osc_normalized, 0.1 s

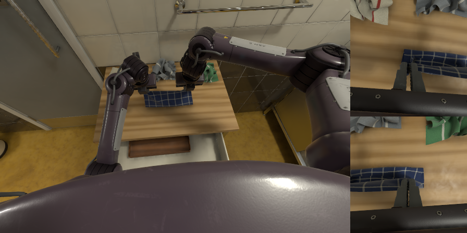R 557 -109 251, 34 1 -94, 0 -100 -1, 2. L 561 81 250, 34 0 -94, -1 -100 0, 6. Base. Camera 121 -8 787, 47 -5 -88, -11 -99 0

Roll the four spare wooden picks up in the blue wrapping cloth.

[0.012, -0.001, -0.006, 0.000, 0.000, 0.000, 0.94, 0.013, -0.001, -0.005, 0.000, 0.000, 0.000, 0.91, 0.000, 0.000, 0.000]
